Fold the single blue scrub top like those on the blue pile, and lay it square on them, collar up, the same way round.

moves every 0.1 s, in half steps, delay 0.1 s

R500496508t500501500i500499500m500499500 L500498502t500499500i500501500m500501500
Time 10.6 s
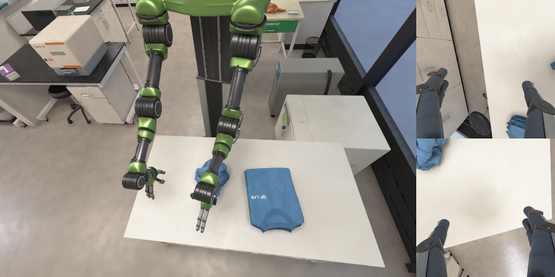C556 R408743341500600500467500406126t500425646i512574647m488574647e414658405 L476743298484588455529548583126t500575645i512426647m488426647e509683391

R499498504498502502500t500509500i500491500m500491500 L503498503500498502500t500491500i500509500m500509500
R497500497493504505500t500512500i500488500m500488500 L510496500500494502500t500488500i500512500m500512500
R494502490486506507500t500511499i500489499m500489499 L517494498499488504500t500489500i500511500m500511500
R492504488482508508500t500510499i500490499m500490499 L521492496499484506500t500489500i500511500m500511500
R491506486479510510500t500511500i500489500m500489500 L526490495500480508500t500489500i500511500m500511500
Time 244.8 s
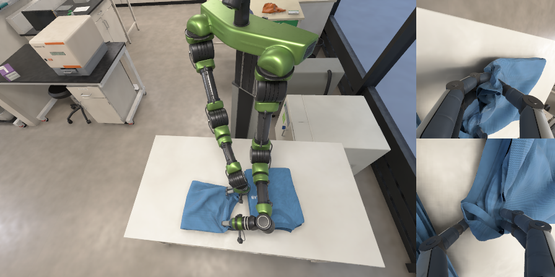C556 R515781337466594502406466506051t500465645i512534646m488534646e495699418 L504773292456590504411456509002t500520644i512501644m488500645e550727374

R499512504
R499508504
hold
R500500503
hold
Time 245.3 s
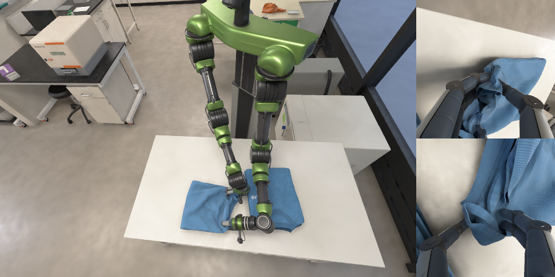C556 R515783337466594502406466506051t500465645i512534646m488534646e496697417 L504773292456590504411456509002t500520644i512501644m488500645e550727374

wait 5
R499500504t500499501
hold
hold
R499502504
hold
hold
Rt500498500
hold
Rt500497500
hold
hold
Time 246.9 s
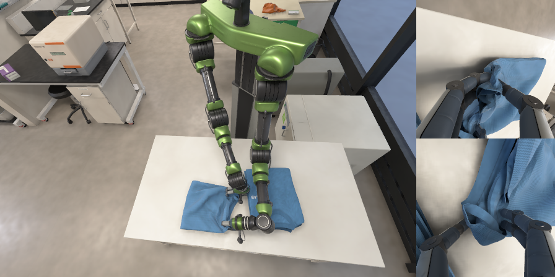C556 R515783337467594502406467506051t500466645i512534646m488534646e496697417 L504773292456590504411456509002t500520644i512501644m488500645e550727374

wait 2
R496502504t500504500i500495500m500495500
R496502504500500503500
R492504506502500504500t500505500i500495500m500495500
R492502506500500506500t500505500i500495500m500495500
R490502505t500504500i500495500m500495500
R490502505500500506500t500504500i500495500m500495500
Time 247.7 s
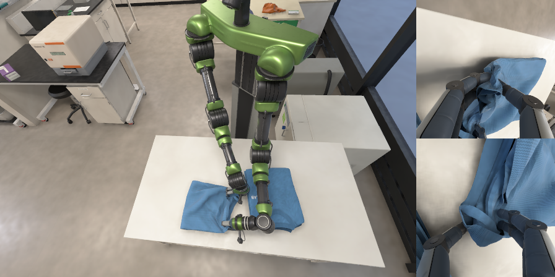C556 R514784337465594502407465506038t500472645i512527646m488528646e496696416 L504773292456590504411456509002t500520644i512501644m488500645e550727374

R490502505t500504500i500495500m500495500
R492502506502500504500t500504500i500495500m500495500
R492502506502500504500t500504500i500495500m500495500
R492502506t500504501i500495500m500495500
R490500505499500504500t500503501i500495500m500495500
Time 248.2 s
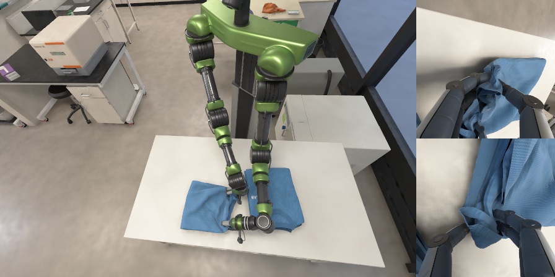C556 R512784337462593503408462506025t500479645i512520647m488521647e496695415 L504773292456590504411456509002t500520644i512501644m488500645e550727374

R490502505499500504500t500504501i500495500m500495500
R490502505t500505500i500495500m500495500
R492502506500502506500t500505500i500495500m500495500
R492502506t500505500i500495500m500495500
R492500506t500505500i500494500m500494500
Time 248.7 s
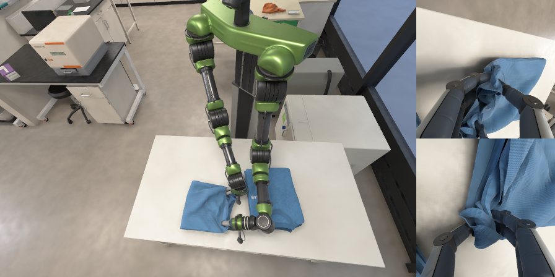C556 R510785337460592503409460506013t500485646i512514647m488515647e496695415 L504773292456590504411456509002t500520644i512501644m488500645e550727374

R492502506500500503500t500505500i500494500m500494500
R490502505502500504500t500506499i500493499m500493499
R492502506t500501499i500492499m500492499
R495500506500500503500i500492499m500492499
Rt500511496i500491496m500491496
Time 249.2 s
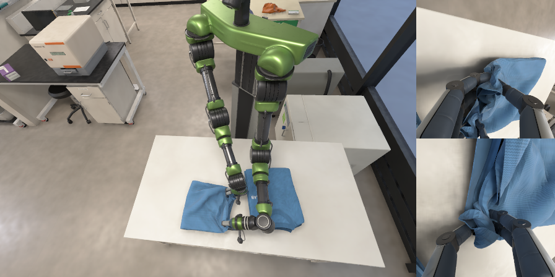C556 R509785337458590503410457506007t500486646i512510648m488511648e496693414 L504773292456590504411456509002t500520644i512501644m488500645e550727374

R496502507t500523489i500483491m500483491
Rt500533481i500476486m500476486
Rt500531481i500475486m500476487
hold
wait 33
R499492507
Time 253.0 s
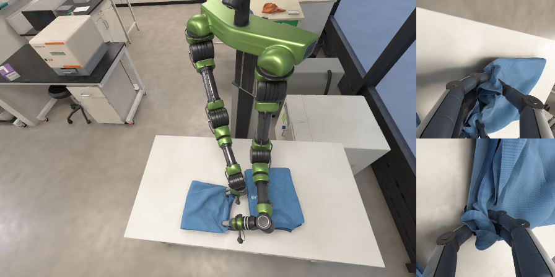C556 R509785337457590503410457506002t500489645i512509647m488509647e496694415 L504773292456590504411456509002t500520644i512501644m488500645e550727374

R497480509500500497500 L500494503500500497500
R496466510497500494500 L496490504
R493456510496500493500 L495486506498500496500
R493450510494500495500 L492484506498500496500
R490448510494500495500 L492480506500500494500
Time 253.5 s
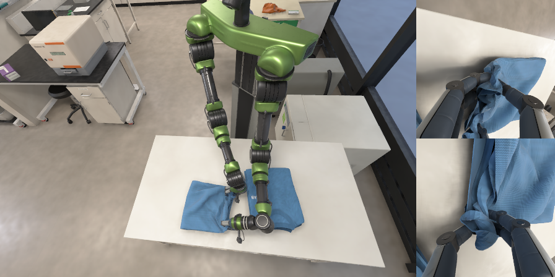C556 R508779338460592502409460507002t500490645i512509647m488509647e494701420 L503772292457590504410457509002t500520644i512501644m488500645e550727375

R489448512494498495500 L489478506500500494500
R488448510493498493500 L488474508498498496500
R485450510491498495500 L483472509497498494500
R481452512490500493500 L481468512494496495500
R478452515490500493500 L478462512493496493500
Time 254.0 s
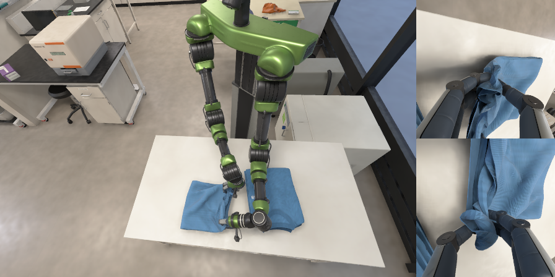C556 R506769340464593496407464508002t500490645i512508647m488509647e491709427 L501768293461592503408461509002t500520644i512501644m488500645e549727376

R476454514490500493500 L476460514493496493500
R479460513491500495500 L478462512
R481468512493500496500 L482468511496498496500
R488478508494500497500 L488478508
hold
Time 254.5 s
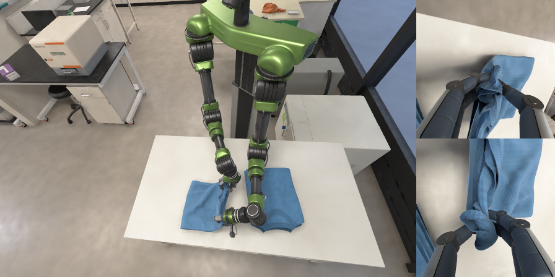C556 R501761342468594490405469510002t500490645i512508647m488509647e487714433 L497761295465594498407465508002t500520644i512501644m488500645e547728379

R499496504
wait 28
R500496503 L500494503
R500488503e500486497 L500486503e500488497
R500474503e500474497 L500474503e500476497
R500458503e500458497 L500460503e500460497
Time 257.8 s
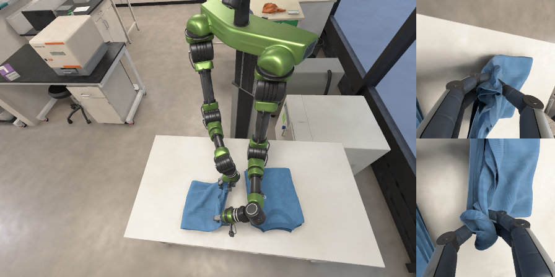C556 R501760342468594489405469510002t500490645i512508647m488509647e486715434 L496759295465594498406466508002t500520644i512501644m488500645e547728379

R500446503e500450497 L500446503e500450497
R500434503e501444496 L500434503e498446496
R500434503e501442496 L500432503e498444496
R500438503e501442496 L500438503e500444497
R500444503e500442497 L500444503e500444497
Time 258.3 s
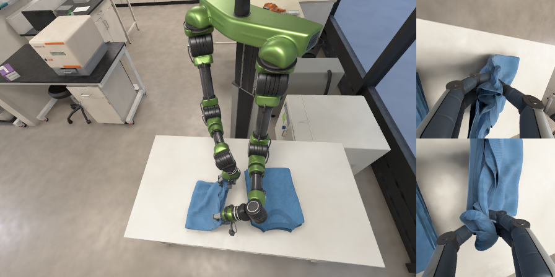C556 R501749342468594489405470510002t500490645i512508647m488509647e486705434 L496748295465594497406466508002t500520644i512501644m488500645e547718379

R500446503e500444497 L500446503e500444497
R500444503e500444497 L500444503e500446497
R502444504e500444497 L502442504e500446497
R502442504e500444497 L502442504e500446497
R502444504e500444497 L502442504e500446497
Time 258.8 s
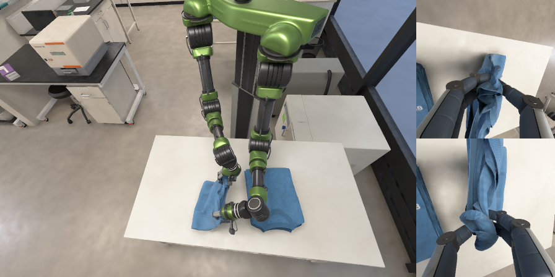C556 R501737342468594489405469510002t500490645i512508647m488509647e486694434 L496737295465594498406466508002t500520644i512501644m488500645e547707379

R500444503e500444497 L500444503e500446497
R500446503e500444497 L500446503e500446497
R500446503e500444497 L500446503e500446497
R499446504e500444497 L500446503e500446497
R499446504e500444497 L500446503e500446497
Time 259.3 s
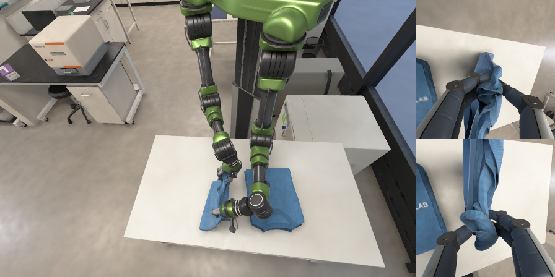C556 R501726342468594489405469510002t500490645i512508647m488509647e486682434 L496726295465594498406466508002t500520644i512501644m488500645e547696379

R499448504e500444497 L500446503e500446497
R500454503e501446499 L500452503e499446499
R500464503e501452499 L500464503e500454500
L500478503
hold
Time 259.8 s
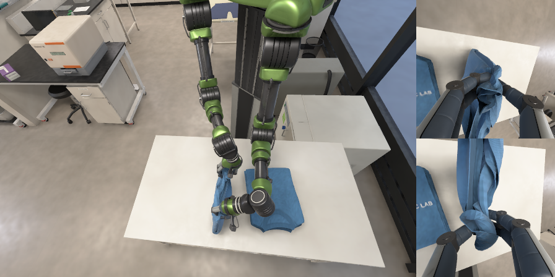C556 R501716342468594489405469510002t500490645i512508647m488509647e486672434 L496716295465594498406466508002t500520644i512501644m488500645e547685379

hold
hold
hold
hold
R502496504
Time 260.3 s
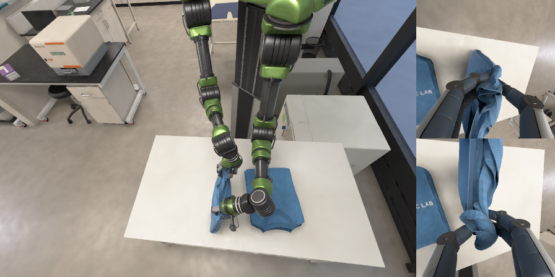C556 R501715342468594489405469510002t500490645i512508647m488509647e486670434 L496715295465594498406466508002t500520644i512501644m488500645e547683379

hold
hold
hold
hold
hold
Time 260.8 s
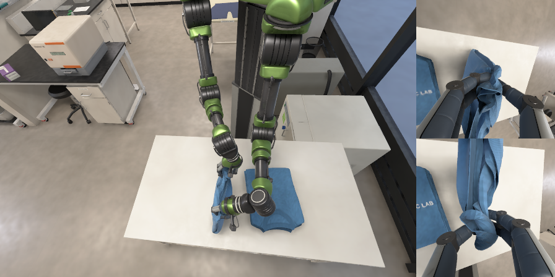C556 R501715342468594489405469510002t500490645i512508647m488509647e486670434 L496715295465594498406466508002t500520644i512501644m488500645e547683379

hold
hold
hold
hold
hold
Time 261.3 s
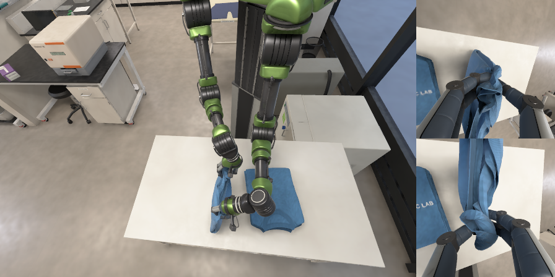C556 R501715342468594489405469510002t500490645i512508647m488509647e486670434 L496715295465594498406466508002t500520644i512501644m488500645e547683379

R497496509499500501500 L499496510
R493492516499498504500 L499494516500498500500
R491490522499496504500 L496490521
R488490524499496504500 L497488524500496497500
R485490527499496507500 L497488527500496497500
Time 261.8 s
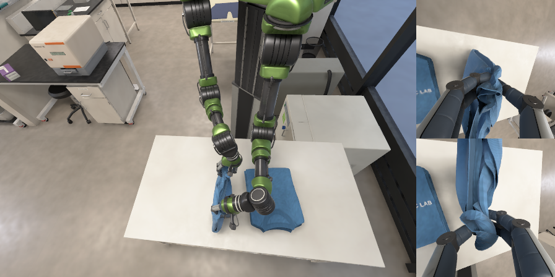C556 R500714343467594488406468510002t500490645i512508647m488509647e486671436 L496714296465594497406466508002t500520644i512501644m488500645e547684380

R483488530499496507500 L497488530500496497500
R483486533497494509500 L497486533500496497500
R481488537497494509500 L497486535500496497500
R480486539499492510500 L496486540500494497500
R479486543499492510500 L496484543
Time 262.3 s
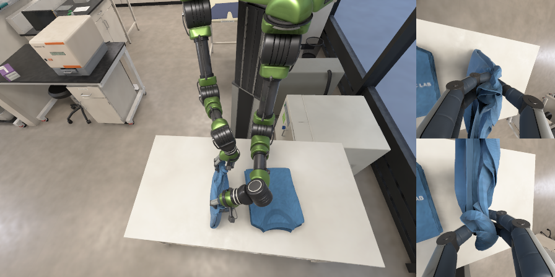C556 R496712349463592486407464507002t500490645i512509647m488509647e485675441 L495712302468595496405468505002t500520644i512501644m488500645e547685386

R475484545498492511500 L495484547500494497500
R473484549498492511500 L493482548500494497500
R471482552498490511500 L493482554500492497500
R469482553498490514500m500476487 L493482557500492497500
R469484556498490514500 L492482561501492496500
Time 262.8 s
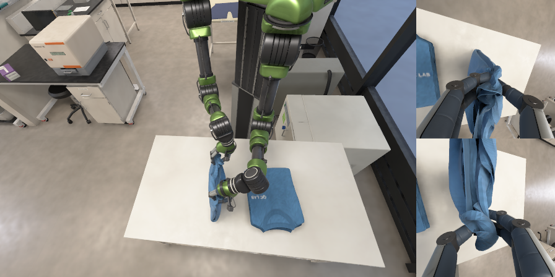C556 R491709358457589482410457502002t500490644i512509647m488509647e484679449 L494709311470595495405470501002t500520644i512501644m488500645e548687394

R469484556498490514500 L492484561501492496500
R469484556498490514500 L491484560501492496500
R468486555496490516500 L492484561500492497500
R467486556496490516500 L492484561500492497500
R467486556496490516500 L492484564501492496500
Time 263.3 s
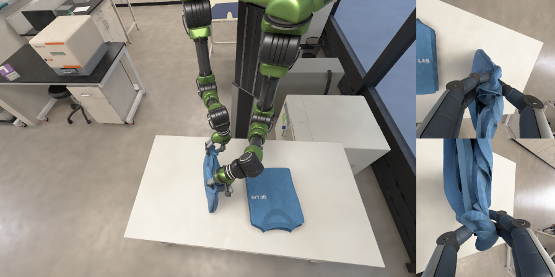C556 R484706369450583476415448496002t500490644i512509647m488509647e482683460 L492706323473596494404473495002t500520644i512501644m488500645e551688404

R468486558498488514500 L492486564501492496500
R468488558498488514500 L492488564501492496500
R467490556496488516500 L492488564501492496500
R467490556496490516500 L492488564500492497500
R467490556496490516500 L491488565500492497500
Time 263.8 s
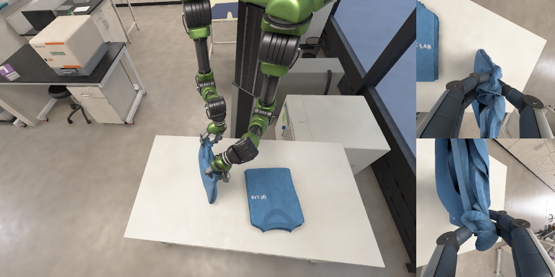C556 R477704380444577470421439490002t500490644i512509647m488509647e480686472 L491703335476597493404476489002t500520644i512500644m488500645e555687414

R468490558498490514500 L491490565500492497500
R468492558496488516500 L491490565500490494500
R468494555496488516500 L491492565500490494500
R471494552496490516500 L492494564501492496500
R471494549498490514500 L492494561500492497500
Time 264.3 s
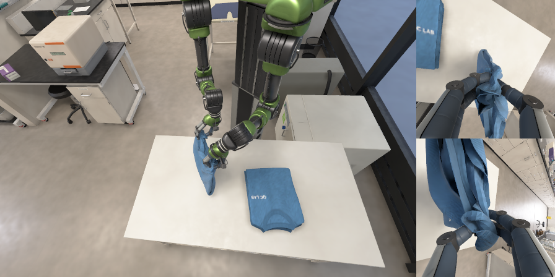C556 R470702391439570463429431486001t500490644i512509647m488509647e477688486 L489702349480598491404479483002t500520644i512500644m488500645e562686422

R473496546496492513500 L493494557500494497500
R476498543498492511500 L495496553500494497500
R477498539498492511500 L493496548500494497500
R479498538498492511500 L494496544501494499500
R480498533497492509500 L494498541501494499500
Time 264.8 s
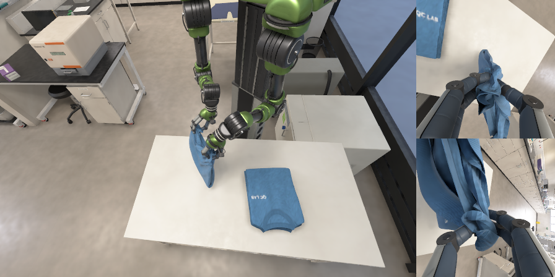C556 R464701400436564457437425483001t500490644i512509647m488509647e475687499 L487701360483598490404481478002t500520644i512500644m488500645e570684425

R483498530497494509500 L496498537501494499500
R485498527499494507500 L496498534500496497500
R488498524499496507500 L497498530500496497500t500473487
R489498520499496507500 L497500527
R491500519 L498500523
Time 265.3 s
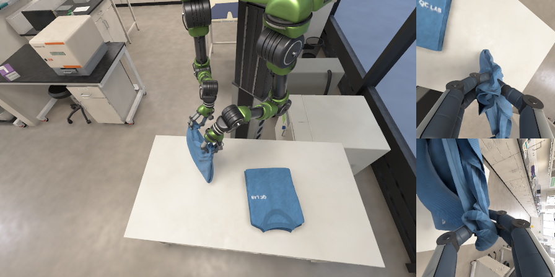C556 R460701406434559453442421481001t500490644i512509647m488509647e473686508 L486701368485598490405483474002t500520644i512500644m488500645e575683424

R495500512499498504500 L499498516500498500500
L500498508
hold
hold
hold
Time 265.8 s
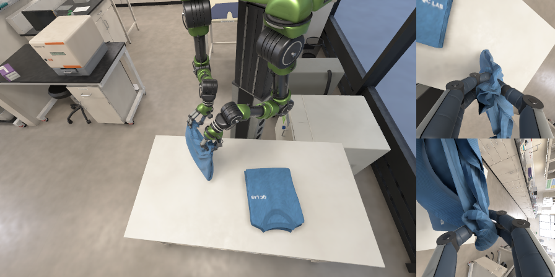C556 R459701408433557452444419481001t500491644i512509647m488509647e472685511 L486701371486598490405484473002t500520644i512500644m488500645e577683424

hold
hold
L501500501
R500500500
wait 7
B500501505
B500502514
B499503525
B499504535
